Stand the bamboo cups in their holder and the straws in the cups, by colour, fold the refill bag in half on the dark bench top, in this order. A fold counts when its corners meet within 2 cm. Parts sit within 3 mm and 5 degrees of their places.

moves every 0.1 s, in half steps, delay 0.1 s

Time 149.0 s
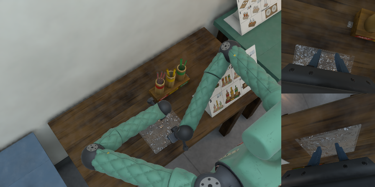C560 R548953437478593531419500442044e625854516 L526953468484596523581500558044e451856372

hold
hold
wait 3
L502498501
hold
hold
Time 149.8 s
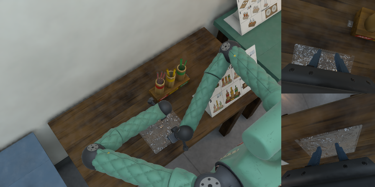C560 R549953437478593531419500442044e625854515 L526954469484596523581500559044e451857372

hold
R500520497 L500518500
R498540496 L497538500
R500548497 L498548499e513524510
R498540499 L499542502
R501532498 L500534500
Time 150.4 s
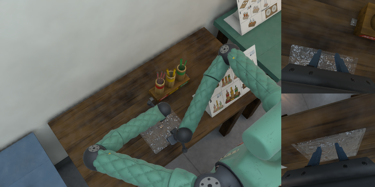C560 R548960436478593531419500442044e624859514 L525960469484596522581500559044e453860373

R503522500 L501522498
R503510500 L501508498
hold
L503500500
hold
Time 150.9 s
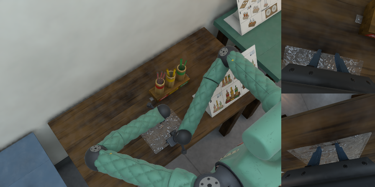C560 R548965436478593531419500442044e624862513 L525966469484596523581500559044e454863373

hold
R503502500500500500497 L501500498500498500497
L503500500500498500496
L503500500500500500508
R503502500500500500497 L503500500500500500497
L501500498500500500500
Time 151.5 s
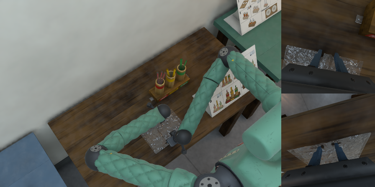C560 R548965436478593531419500442042e624862513 L525966469484596522581500559040e454863373

R503502500500500500497 L504500498500500500497
hold
R503502500500500500497 L503500500500500500497
hold
R503502500498500499497 L501500498500500500497
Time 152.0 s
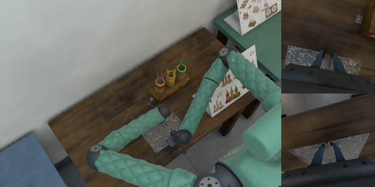C560 R548965436478593531419500442033e624862513 L525966469484596522581500559032e454863373

hold
R503500500500500500497 L503500500500500500497
hold
R503502500500500500497 L501500498500500500497
hold
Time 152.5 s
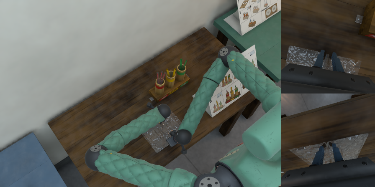C560 R548965436478593530419500441027e624862513 L525966469484596522581500559026e454863373

R503500500500500500497 L503500500500500500497
hold
R503502500500500500497 L503500500500500500497
hold
R503500500500500500497 L502500497500500500497
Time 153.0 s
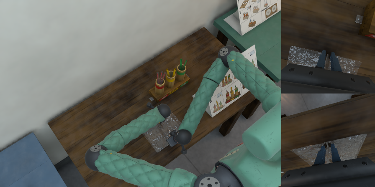C560 R548965436478593530419500441019e624862513 L525966469484596522581500559017e454863373

hold
R503502500500500500497 L501500498500500500497
hold
R504500498500500500497 L503500500500500500497
hold
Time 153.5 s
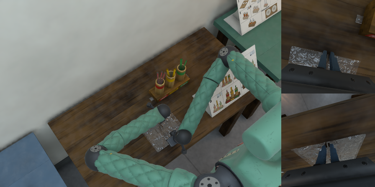C560 R548965436478593531419500441013e624862513 L525966469484596522581500559011e454863373

R503502500500500500497 L501500498500500500497
hold
R503502500500500500497
hold
hold
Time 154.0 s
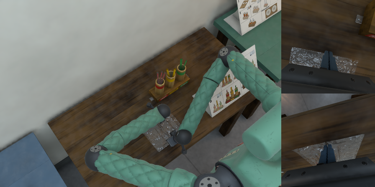C560 R548965436478593531419500441002e624862513 L525966469484596522581499559002e454863373

hold
hold
R503482500 L504480498
R504460501501500496500 L506458499501500498500e493480502
R509438505507500488500 L509438505509500489500e484474485
R517428508516500479500 L515428509515500481500e479478468
